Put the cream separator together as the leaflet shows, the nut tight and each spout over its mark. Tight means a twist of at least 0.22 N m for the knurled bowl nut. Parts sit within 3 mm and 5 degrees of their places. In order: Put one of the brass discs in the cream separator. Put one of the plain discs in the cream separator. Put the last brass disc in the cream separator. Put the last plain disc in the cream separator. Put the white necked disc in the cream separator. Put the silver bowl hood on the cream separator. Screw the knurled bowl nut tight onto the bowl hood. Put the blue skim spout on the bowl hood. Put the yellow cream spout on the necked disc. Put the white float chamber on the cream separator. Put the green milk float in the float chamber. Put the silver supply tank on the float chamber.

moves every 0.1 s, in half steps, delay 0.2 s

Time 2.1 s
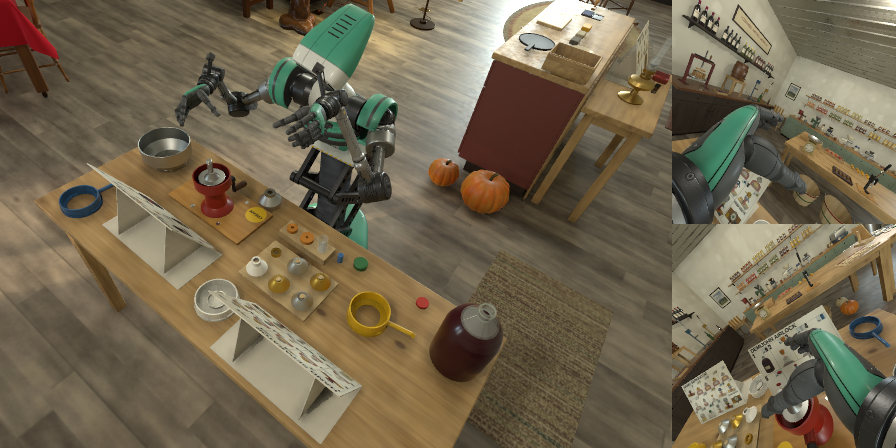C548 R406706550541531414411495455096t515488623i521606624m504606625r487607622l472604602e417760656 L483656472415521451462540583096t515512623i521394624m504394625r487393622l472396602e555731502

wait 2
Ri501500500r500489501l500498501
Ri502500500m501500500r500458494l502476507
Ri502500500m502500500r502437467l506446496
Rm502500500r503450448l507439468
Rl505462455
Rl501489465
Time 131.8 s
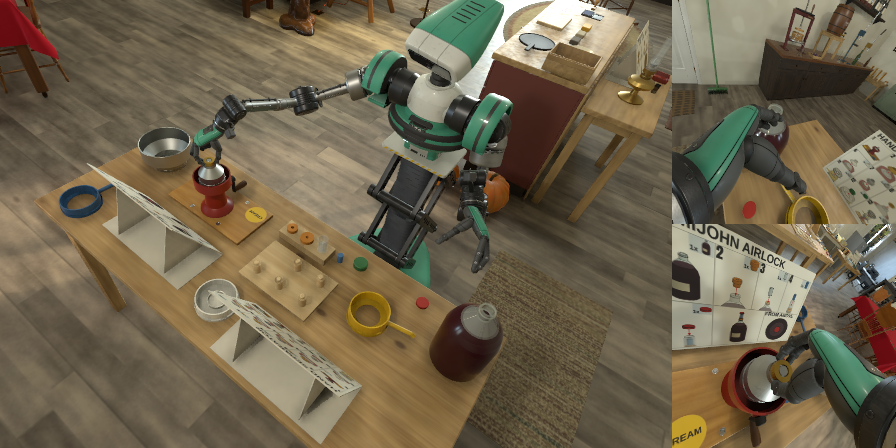C548 R414735527500600500402500480033t515522624i525568625m505572625r489543556l478542551e491711594 L602709420441559445432500573096t515512623i521394624m504394625r487393622l472396602e646751502

Rt500495500m501504500r500498507l501498506
Rm501500500
R498486501500504500500r500501503l500499503
R498464504500506500500i500501500r500500502l500500502
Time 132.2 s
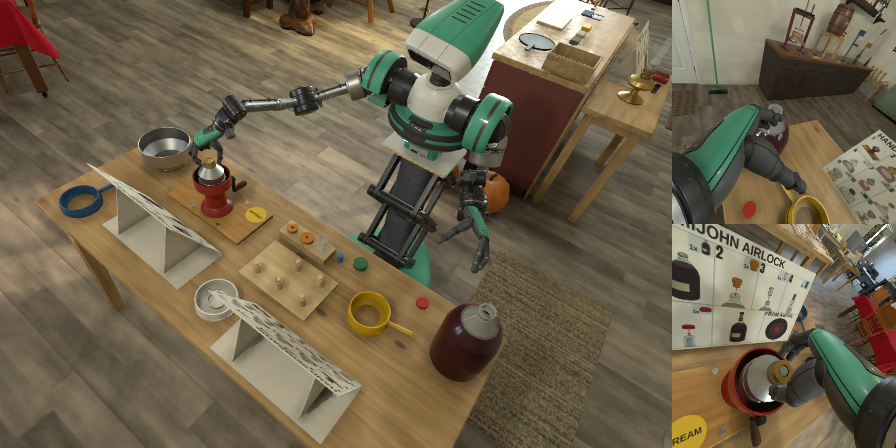C548 R414735527500600500402500480049t515515624i524577625m506579625r490541562l479539556e491711594 L602709420441559445432500573096t515512623i521394624m504394625r487393622l472396602e646751502

R500450514496508501500t500507500i500495500m500495500r500499503l500500502
R510456532487512502500t500512500i500489500m500490500
R518472551478518503500t500504499i499499500m500498500
R525494563472522502500t501514497i499494499m500494498r500500498l501500499
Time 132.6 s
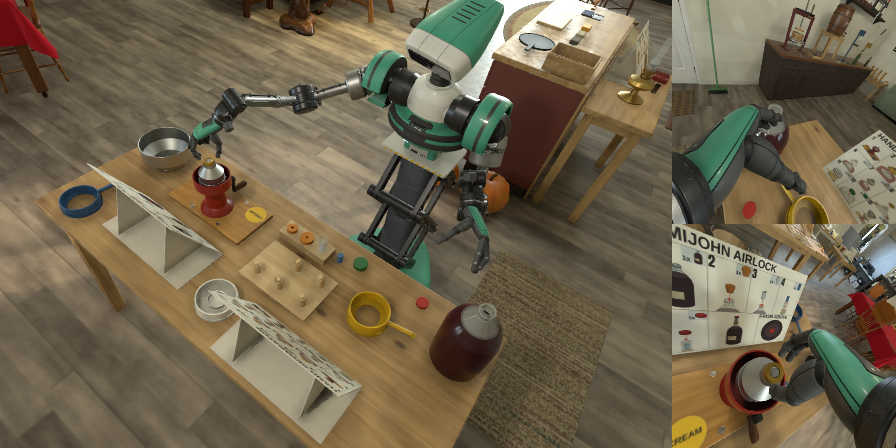C548 R414728529500600498401500485042t515518625i524575625m506576625r490540565l478539559e491710594 L602709420441559445432500573096t515512623i521394624m504394625r487393622l472396602e646751502

R524516573472524502500t500502500i500497500m500496500r501500500l501500500
R521540583475524506500t500501501i500496501m500496501
R519556587477524506500t500496501i500500501m500500501r500500501l500500501
R518564588480524507500t501511498i499495499m500495499r500501499l500500499
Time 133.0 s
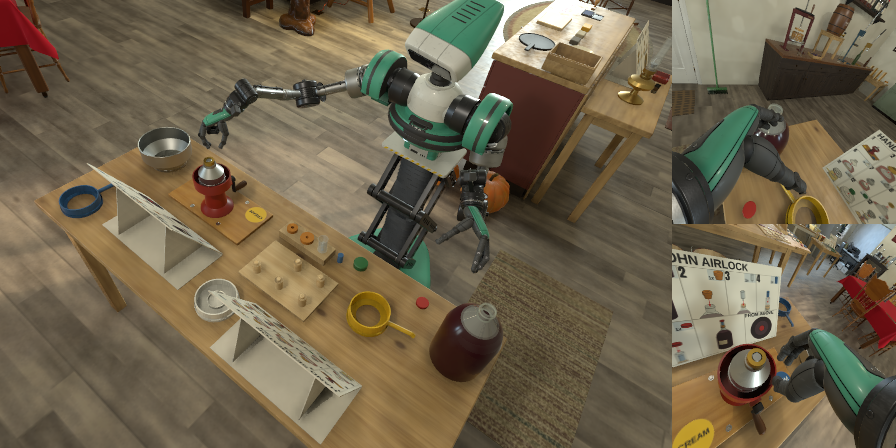C548 R419728541495598480400495501026t515528624i524568625m506568625r490540565l479539559e493714611 L602709420440559445432500574096t515512623i521394624m504394625r487393622l472396602e646751503

R515566585482524505500t500501500i500499500m500499500r499500500l500500501
R513568578483522507500t500505499i500496499m500497499l500501500
R509562569486520505500t499495501i501501500m500501500r500500501l500500501
R507550556491516504500
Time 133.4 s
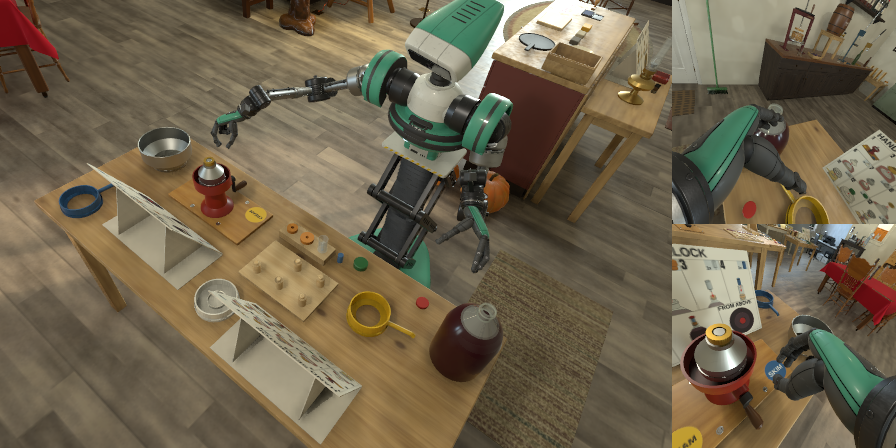C548 R422741558486594468402491519020t516531624i523566625m506566625r490540566l479539559e504721632 L602709420440559445432500573096t515512623i521394624m504394625r487393622l472396602e646751503

R505532535495510503500m500501501
R501516516
hold
R500500500
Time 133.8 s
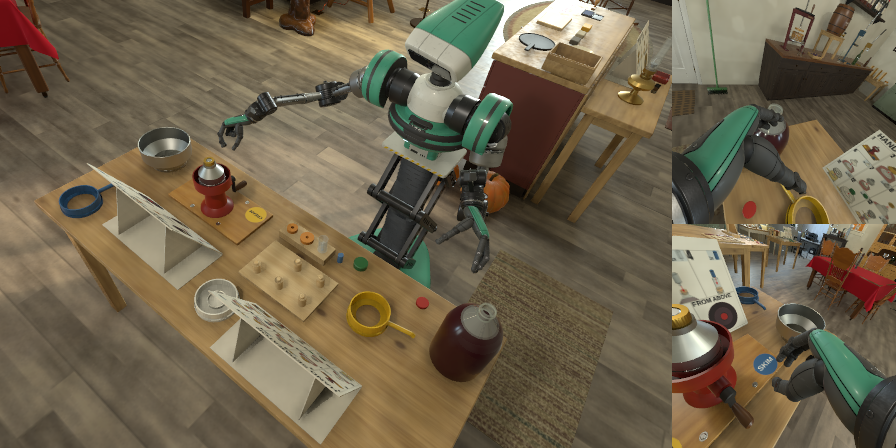C548 R423750568479591463405490528024t515527624i524566625m506567625r490540566l479539560e515729638 L602709420440559445432500573096t515512623i521394624m504394625r487393622l472396602e646751502

hold
B500499500
B499497502
B499493505
B498489507
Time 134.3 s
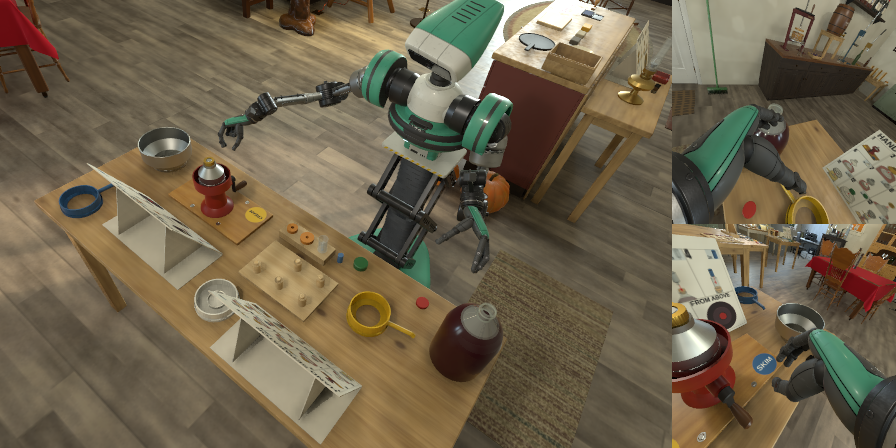C548 R423750568479591464405490528024t515527624i524566625m506567625r490540566l479539560e515729638 L602709420440559445432500573096t515512623i521394624m504394625r487393622l472396602e646751503

B497484509
B496480511
B496477514
B496474516
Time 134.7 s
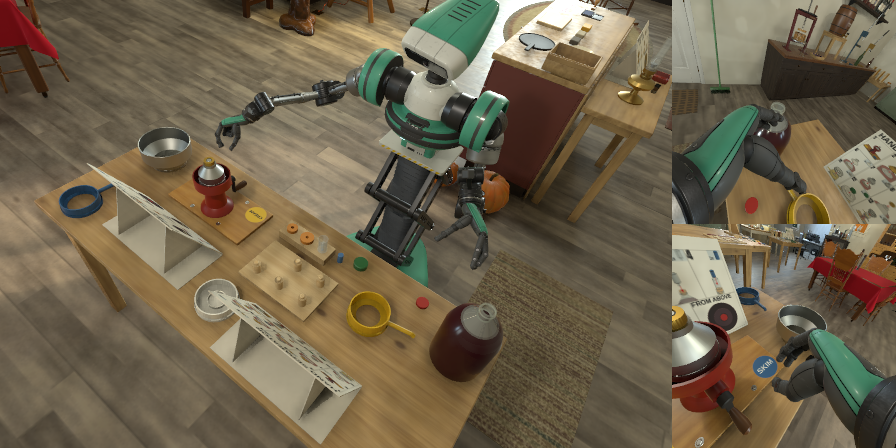C548 R420750568480591463404490526024t515527624i524566625m506567625r490540566l479539560e511729640 L602709424442559444431500572096t515512623i521394624m504394625r487393622l472396602e644751506

B495470518
B495466520
B494463523
B494459525
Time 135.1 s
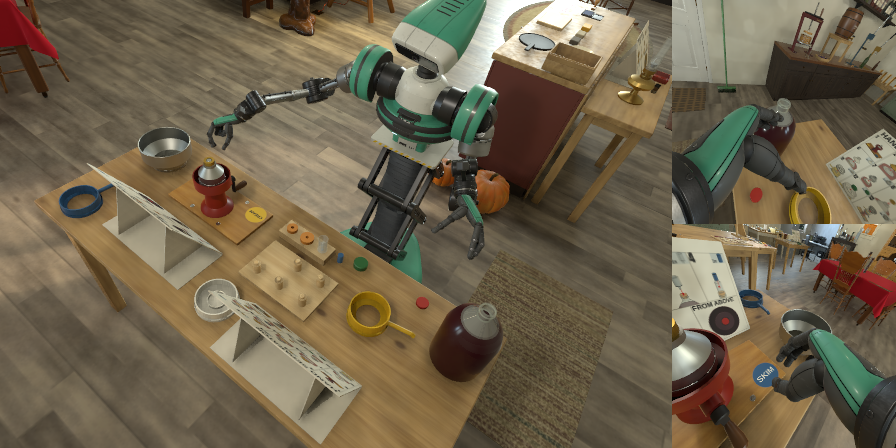C548 R413750567482591463403490522024t515527624i524566625m506567625r490540566l479539560e501729643 L601709432444559441427500569096t515512623i521394624m504394625r487393622l472396602e640751516

B493457526
B493454527
B492452528
B492450530
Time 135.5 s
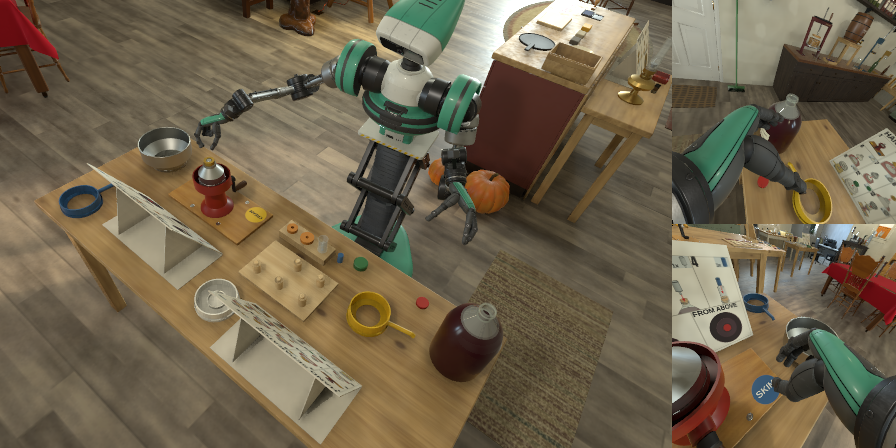C548 R401750566485591461402490515024t515527624i524566625m506567625r490540566l479539560e485729648 L599709444449559437423500563096t515512623i521394624m504394625r487393622l472396602e632751530

B492448531
B492446532
B491445533
B491444534
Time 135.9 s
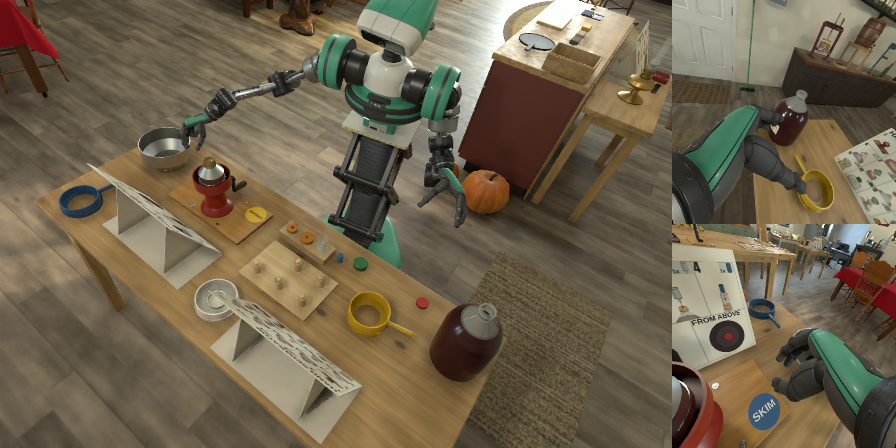C548 R388750563488591460401490506024t515527624i524566625m506567625r490540566l479539560e465729652 L595709459454559433417500556096t515512623i521394624m504394625r487393622l472396602e621751547

B491443534
B491442534
B491443535
B492443535
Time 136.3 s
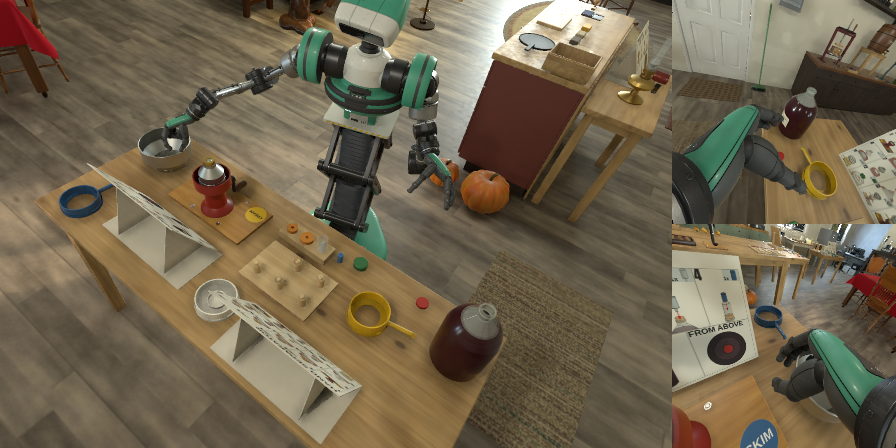C548 R374750559492591459401490497024t515527624i524566625m506567625r490540566l479539560e442729654 L590709475461559429412500548096t515512623i521394624m504394625r487393622l472396602e608751565

B492443534
B491443533
B491445533
B492446533
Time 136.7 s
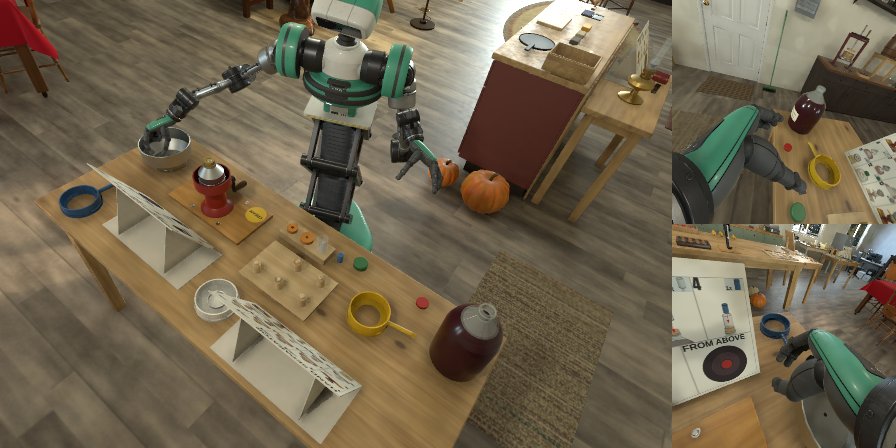C548 R359750552496591459401490487024t515527624i524566625m506567625r490540566l479539560e418729654 L583709490468559426408500539096t515512623i521394624m504394625r487393622l472396602e592751581

B492447532
B492449530
B492451529
B493454528
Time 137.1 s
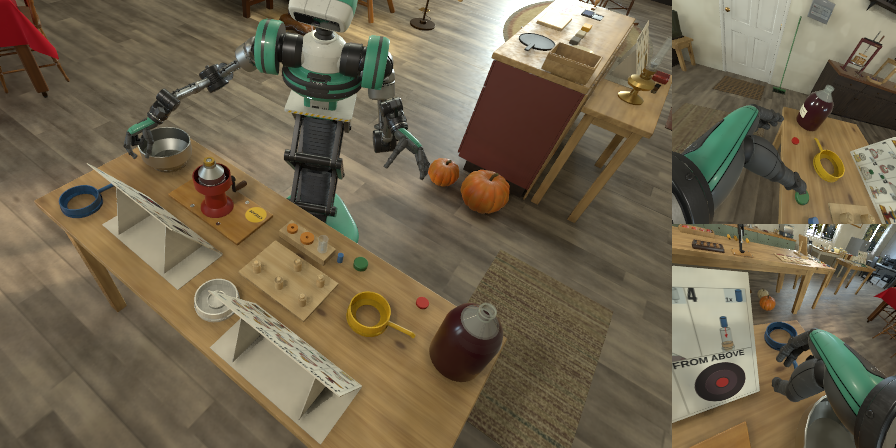C548 R347750545500591458403490478024t515527624i524566625m506567625r490540566l479539560e395729652 L575709504475559423405500531096t515512623i521394624m504394625r487393622l472396602e575751596

B493456526
B493459524
B493462523
B494466521
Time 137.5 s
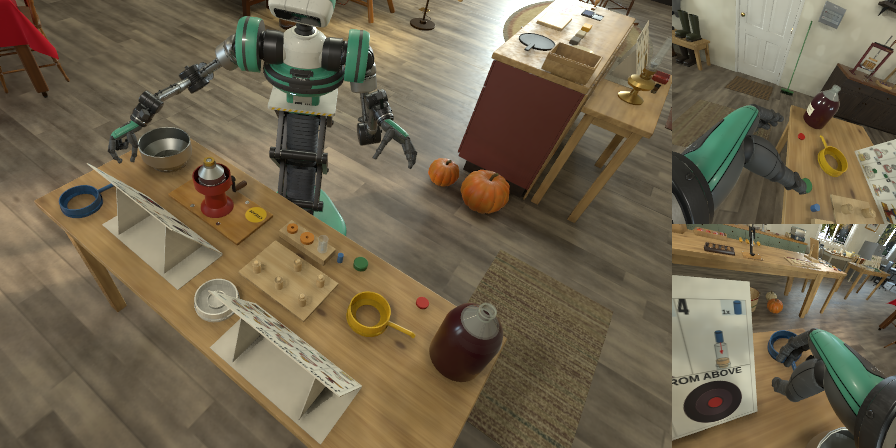C548 R336750539503591458405490471024t515527624i524566625m506567625r490540566l479539560e376729649 L567709515481559421403500523096t515512623i521394624m504394625r487393622l472396602e560751607

B495469519
B496472517
B496475515
B496479512
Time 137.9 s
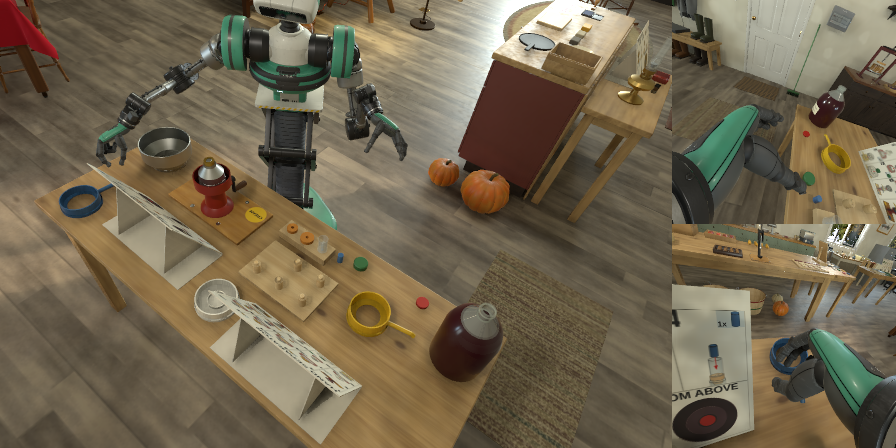C548 R329750533506591459407490465024t515527624i524566625m506567625r490540566l479539560e362729645 L561709523486559420402500518096t515512623i521394624m504394625r487393622l472396602e548751615

B497483510
B498488507
B499492505
B499496503
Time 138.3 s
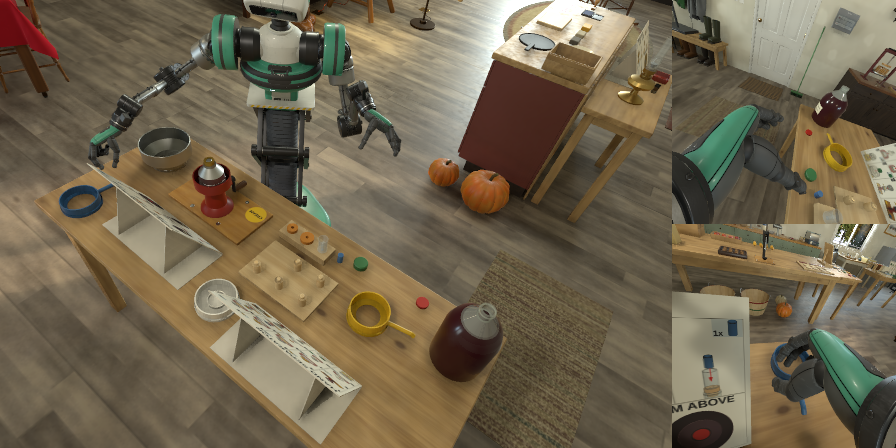C548 R325750530507591459408490462024t515527624i524566625m506567625r490540566l479539560e353729643 L556709528489559420401500514096t515512623i521394624m504394625r487393622l472396602e540751619

hold
hold
hold
hold
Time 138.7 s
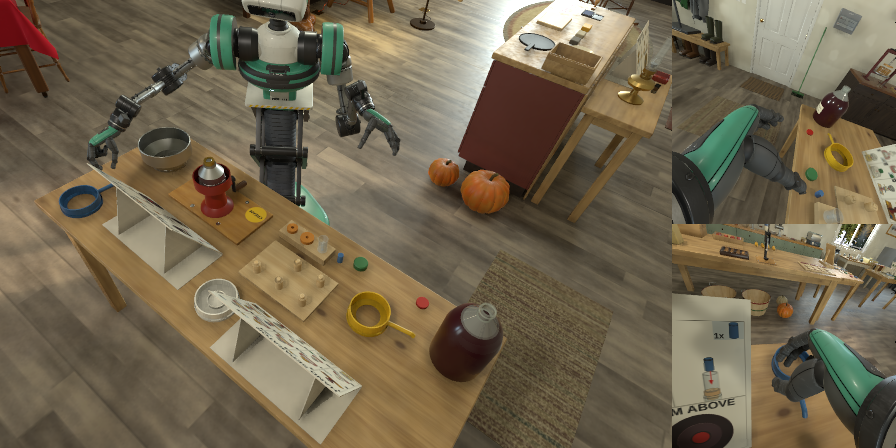C548 R324750529507591459408490461024t515527624i524566625m506567625r490540566l479539560e351729642 L556709528489559420401500513096t515512623i521394624m504394625r487393622l472396602e538751620

R496502501
R478510503496506498500
R456520504489512495500
R430532505483518493500
